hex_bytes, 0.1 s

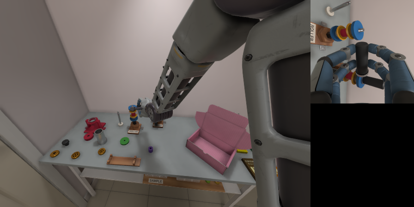R -80 349 531, -39 45 80, -2 -88 48, 18, tips 19 -17 146, 18 17 147, -18 16 146, -18 -18 146. Base. Camera 1360, 0 52 85, 100 0 0

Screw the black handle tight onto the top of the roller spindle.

84E85782679583D94FF85800800800800800800800800800800800800800800800
